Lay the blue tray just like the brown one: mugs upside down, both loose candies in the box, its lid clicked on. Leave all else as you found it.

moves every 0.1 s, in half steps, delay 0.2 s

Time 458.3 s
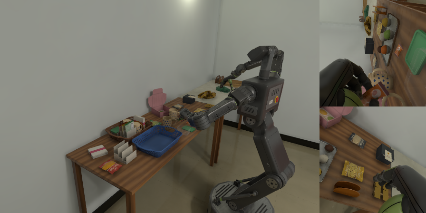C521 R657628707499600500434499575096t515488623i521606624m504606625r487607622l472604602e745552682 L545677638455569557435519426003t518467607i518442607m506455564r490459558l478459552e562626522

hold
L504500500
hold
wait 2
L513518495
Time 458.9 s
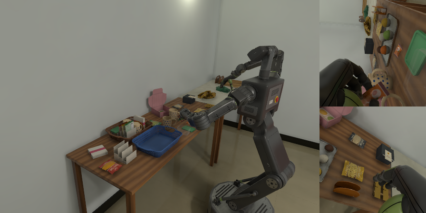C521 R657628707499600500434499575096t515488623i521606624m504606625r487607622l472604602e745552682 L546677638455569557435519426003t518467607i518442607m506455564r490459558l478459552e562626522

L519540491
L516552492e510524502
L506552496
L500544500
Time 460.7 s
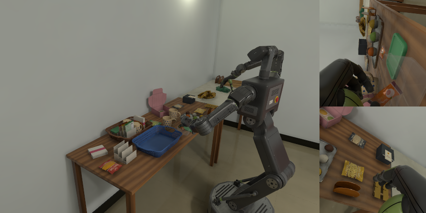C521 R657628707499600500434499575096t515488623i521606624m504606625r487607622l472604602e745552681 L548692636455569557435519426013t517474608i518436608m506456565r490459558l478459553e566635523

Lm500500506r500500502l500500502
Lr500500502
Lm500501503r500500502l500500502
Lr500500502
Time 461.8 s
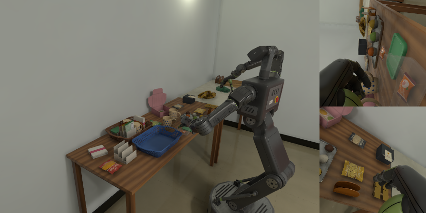C521 R657628707499600500434499575096t515488623i521606624m504606625r487607622l472604602e745552681 L549691636455569557435519426020t516478607i517429608m506456574r490459566l479460559e566634523

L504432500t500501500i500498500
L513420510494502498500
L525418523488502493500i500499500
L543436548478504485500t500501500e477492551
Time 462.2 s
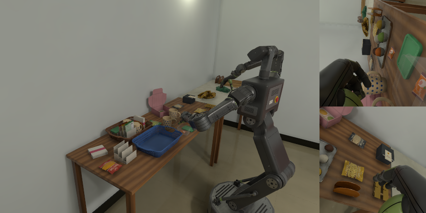C521 R657628707499600500434499575096t515488623i521606624m504606625r487607622l472604602e745552681 L549679637455569557435518426021t516478607i517428608m506456574r490459566l478461560e561624522

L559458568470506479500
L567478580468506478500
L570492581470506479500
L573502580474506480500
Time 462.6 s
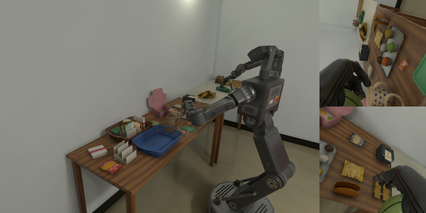C521 R657628707499600500434499575096t515488623i521606624m504606625r487607622l472604602e745552682 L559668648466582545434513426022t517479607i517427608m506456574r490459566l478461560e557626538

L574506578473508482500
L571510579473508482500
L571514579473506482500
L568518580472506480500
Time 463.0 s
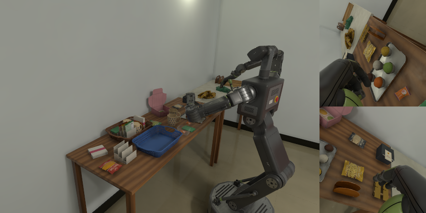C521 R657628707499600500434499575096t515488623i521606624m504606625r487607622l472604602e745552682 L573669663478593530432508427022t517479607i517427608m506456574r490459566l478461560e557629558

L566518577470508479500
L553514561475506481500
L539510542482504486500
L518504518492502494500
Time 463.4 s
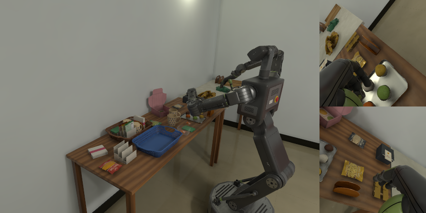C521 R657628708499600500434499575096t515488623i521606624m504606625r487607622l472604602e745552681 L590674681496600506428501430022t517479607i517427608m506456574r490459566l478461560e568629591

hold
L497498497500500500500
hold
hold
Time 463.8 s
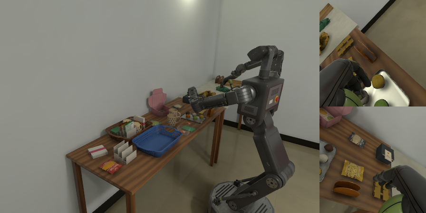C521 R657628708499600500434499575096t515488623i521606624m504606625r487607622l472604602e745552681 L594675685500600500428500431022t517479607i517427608m506456574r490459566l478461560e570629596

hold
hold
L500498496
L498498495
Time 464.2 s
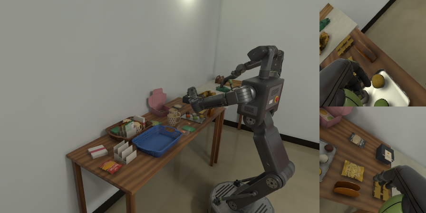C521 R657628708499600500434499575096t515488623i521606624m504606625r487607622l472604602e745552681 L594675685500600500428500431022t517479607i517427608m506456574r490459566l478461560e571629596

hold
hold
hold
B502504500
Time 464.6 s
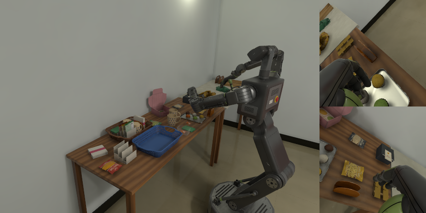C521 R657628707499600500434499575096t515488623i521606624m504606625r487607622l472604602e745552681 L593675685500600500428500431022t517479607i517427608m506456574r490459566l478461560e570629596

B508514500
B516528499
B522539499
B524544499
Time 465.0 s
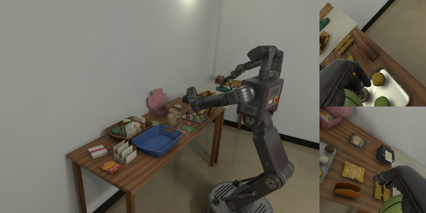C521 R654628707498600500434499576096t515488623i521606624m504606625r487607622l472604602e742552681 L591674685499600500427499431022t517479607i517427608m506456574r490459566l478461560e568629595

B523541499
B517531499
B509515500
L519492501
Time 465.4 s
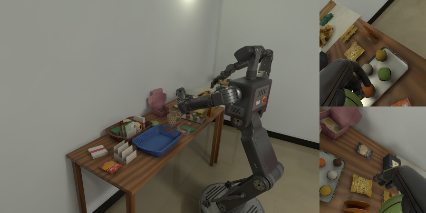C521 R629628702500600500435500576096t515488623i521606624m504606625r487607622l472604602e720552676 L566676680501600500427501431022t517479607i517427608m506456574r490459566l478461560e545629591

hold
hold
R493498497
hold
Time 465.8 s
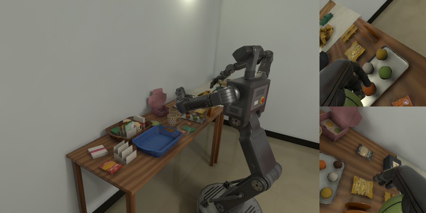C521 R633628703498600500435499576096t515488623i521606624m504606625r487607622l472604602e720552676 L569674681499600500427500432022t517479607i517427608m506456574r490459566l478461560e544629591

hold
hold
hold
hold
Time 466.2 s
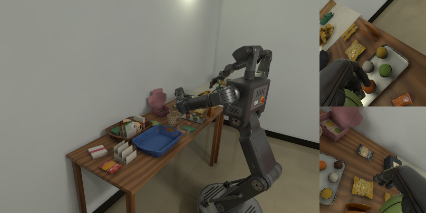C521 R630628702500600500435500576096t515488623i521606624m504606625r487607622l472604602e719552676 L567675680500600500427500431022t517479607i517427608m506456574r490459566l478461560e544629591

L504520500
L503542499
L503548499
L502538501
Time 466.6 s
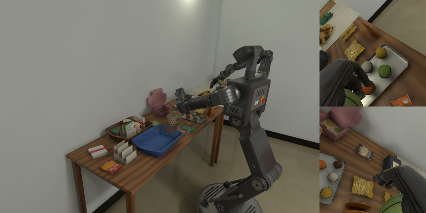C521 R631628702499600500435499576096t515488623i521606624m504606625r487607622l472604602e719552676 L568678680500600500427500431022t517479607i517427608m506456574r490459566l478461560e545629591

L504522500
hold
hold
hold
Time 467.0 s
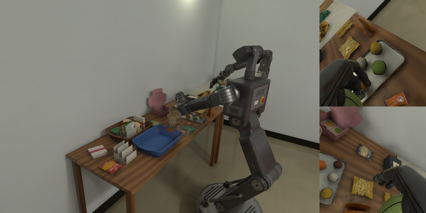C521 R631628702499600500435499576096t515488623i521606624m504606625r487607622l472604602e719552676 L569685681500600500427500431022t517479607i517427608m506456574r490459566l478461560e547633591

hold
hold
L497496497
hold
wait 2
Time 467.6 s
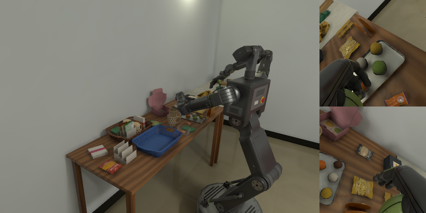C521 R631628702499600500435499576096t515488623i521606624m504606625r487607622l472604602e719552676 L568685681500600500427500431022t517479607i517427608m506456574r490459566l478461560e547633591

L509518495500506500500
L516538492500510500500
L516554492500510500500
L514558493502510501500
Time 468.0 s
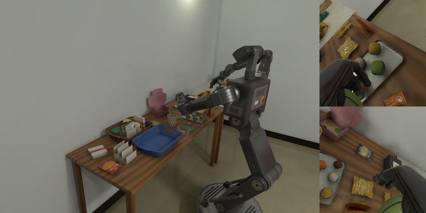C521 R631628702499600500435499576096t515488623i521606624m504606625r487607622l472604602e719552676 L569688680500600500425500433022t517479607i517427608m506456574r490459566l478461560e548633592

L507560494
L503556497
L499544497
L501534498
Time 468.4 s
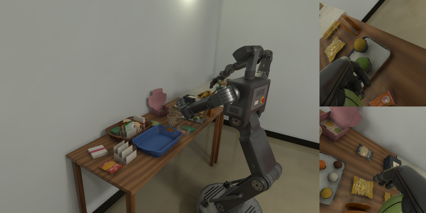C521 R631628702499600500435499576096t515488623i521606624m504606625r487607622l472604602e719552676 L572702679500600500422500437022t517479607i517427608m506456574r490459566l478461560e554640593

L499526497
L501520498
L501510498
L499502497500500500500
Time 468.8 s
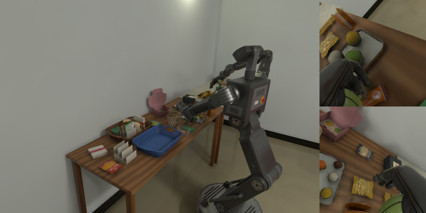C521 R631628702499600500435499576096t515488623i521606624m504606625r487607622l472604602e719552676 L572708679500600500422500438022t517479607i517427608m506456574r490459566l478461560e556641594

hold
hold
L501500498
L501504498
hold
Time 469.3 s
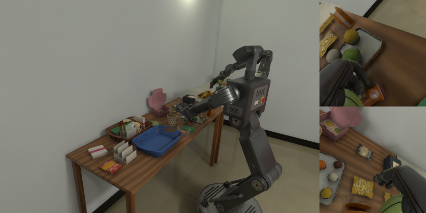C521 R631628702499600500435499576096t515488623i521606624m504606625r487607622l472604602e719552676 L572709679500600500422500438022t517479607i517427608m506456574r490459566l478461560e557642595

L500502496
hold
Li500499501
hold
L500500496i499499501
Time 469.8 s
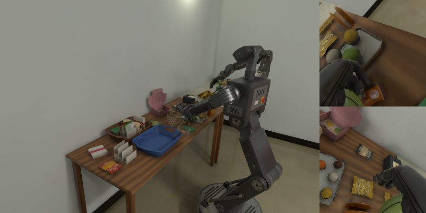C521 R631628702499600500435499576096t515488623i521606624m504606625r487607622l472604602e719552676 L572709680500600500422500438022t517479606i517428607m506456574r490459566l478461560e558642595

L500498496t501495500i500504501
hold
Li501505500
Lt500497500i501505500
Li501505500
Li500505500
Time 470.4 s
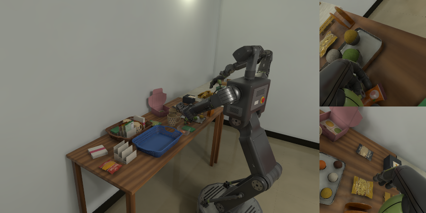C521 R631628702499600500435499576096t515488623i521606624m504606625r487607622l472604602e719552676 L572709679500600500422500438015t517474606i517433608m506456574r490459566l478461560e557642595

Lt500498500i500505500
Lt500497500i500505500
Lt500496500i500505500
Lt500496500i500505501
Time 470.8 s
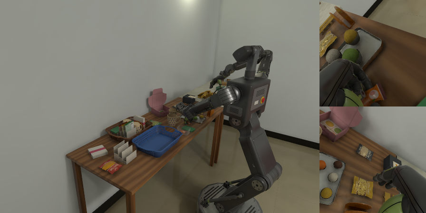C521 R631628702499600500435499576096t515488623i521606624m504606625r487607622l472604602e719552676 L572709679500600500422500438010t517472606i518438607m506456574r490459566l478461560e557642595

Lt500500499i500501500
Lt500498498i500502498m500500499r500500499l501500499
Lt501497498i501502498m500500497r500500497l501500497
Lt501495498i501504498
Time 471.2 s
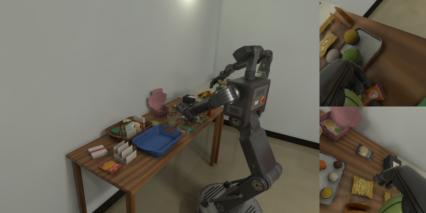C521 R631628702499600500435499576096t515488623i521606624m504606625r487607622l472604602e719552676 L572709679500600500422500438007t517471606i518440608m506457574r490459566l478461559e557642595

Lt501497499m500500497r500500497
Lm500500497r500500497l501500497
Lm500500497
L502498496m500500497r500500497
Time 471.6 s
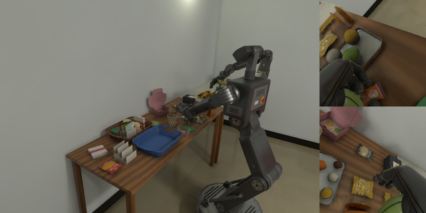C521 R631628702499600500435499576096t515488623i521606624m504606625r487607622l472604602e719552676 L571709679500600500422500437005t518469606i519441607m506456570r490460562l479461557e557642595

L502492496m500500497r500499497l500499498
L501484498
L501478498t499497499i500504500m500499498
L501472498e486486498
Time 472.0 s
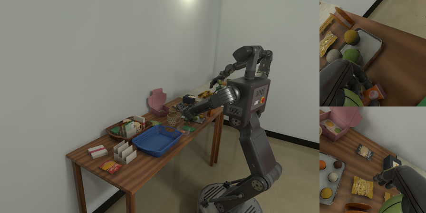C521 R631628702499600500435499576096t515488623i521606624m504606625r487607622l472604602e719552676 L572708679500600500422500438004t518468606i519442607m506456566r491459559l479460553e557641594

L502454496t500497499r499499499l500499499
L499434493502500501500
L489418478508496506500
L482412460519492512500
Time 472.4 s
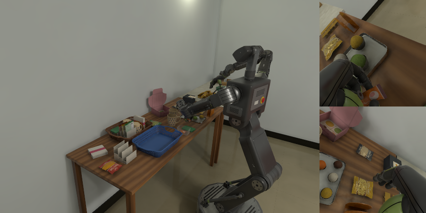C521 R631628702499600500435499576096t515488623i521606624m504606625r487607622l472604602e719552676 L572699679499600501422500438004t518468607i518442608m506455565r490458558l479459552e552638592

L473418439528490516500
L470430425534490518500
L465442416533490520500
L463452411533490520500
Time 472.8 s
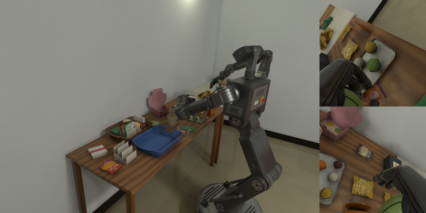C521 R631628702499600500435499576096t515488623i521606624m504606625r487607622l472604602e719552676 L566684671489598516426503433004t518468607i518442608m506455565r490458558l479459552e541636578

L460464408535488521500
L460478408537488522500
L458494409539488525500
L460510414539486525500
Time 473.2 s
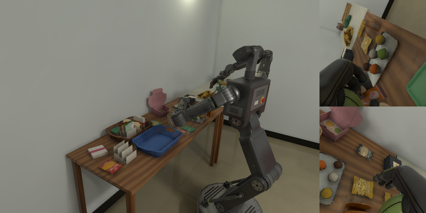C521 R631628702499600500435499576096t515488623i521606624m504606625r487607622l472604602e719552676 L557674653472588538431509428004t518468607i518442608m506455565r490458558l479459552e533635550

L473522435531490519500
L485526459521494513500
L492518484510498506500i501504498
L498508495
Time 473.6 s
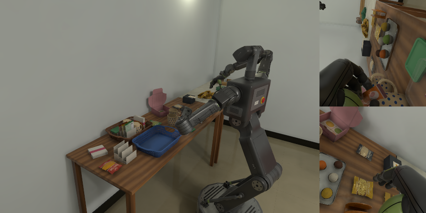C521 R631628702499600500435499576096t515488623i521606624m504606625r487607622l472604602e719552676 L549677637455570556435518426004t518468607i518442608m506455565r490458558l479459552e539635520

hold
hold
hold
hold
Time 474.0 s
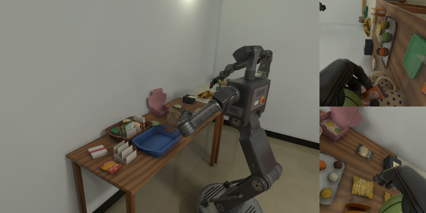C521 R631628702499600500435499576096t515488623i521606624m504606625r487607622l472604602e719552676 L548678636455568557435518426003t518467607i519442608m506455565r490458558l479459552e540635519

hold
L503500499
hold
hold
hold
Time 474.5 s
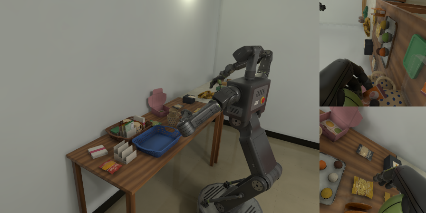C521 R631628702499600500435499576096t515488623i521606624m504606625r487607622l472604602e719552676 L549678636455568557435518426003t518467607i519442608m506455565r490458558l479459552e540636519

L501522503
L500544506500498500500
L500554506
L501552503
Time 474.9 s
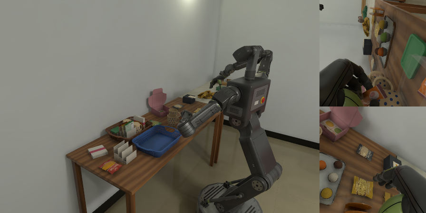C521 R631628702499600500435499576096t515488623i521606624m504606625r487607622l472604602e719552676 L549682637455569557435518426003t518467607i519442608m506455565r490458558l479459552e541637519

L503542499
L502532496
L501514498
hold
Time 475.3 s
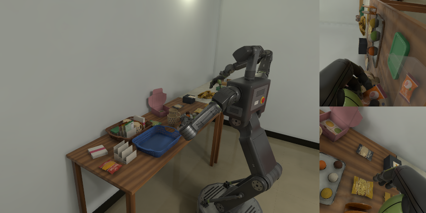C521 R631628702499600500435499576096t515488623i521606624m504606625r487607622l472604602e719552676 L549693637454569557436518426003t518467607i519442608m506455565r490458558l479459552e544643521

L501498498
hold
Li500503498
Lt500499499i500501499
Lt500501500i500499500
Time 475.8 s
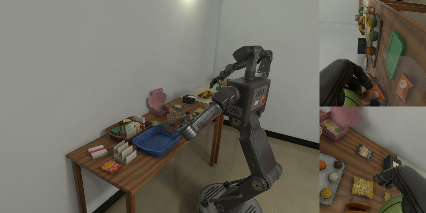C521 R631628702499600500435499576096t515488623i521606624m504606625r487607622l472604602e719552676 L549693637454569557436518426003t518467607i519442608m506455565r490458558l479459552e545643521

Lt500504501i500497500
Lt500506501i500495500
Lt499511500i499486500m500501504r500502503l500501503
Lt499508500i499489500m500501507r501503504l500501504
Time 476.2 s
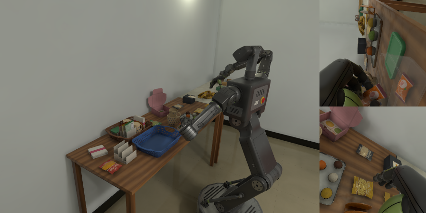C521 R631628702499600500435499576096t515488623i521606624m504606625r487607622l472604602e719552676 L549693637454569557436518426007t518470607i518440608m506455565r490458558l479459552e545643521

Lm500501507r500501506l500501503
Lt499500499i499498500m500500505
Li499500500m500500503r500499503l500500502
Lr500500502
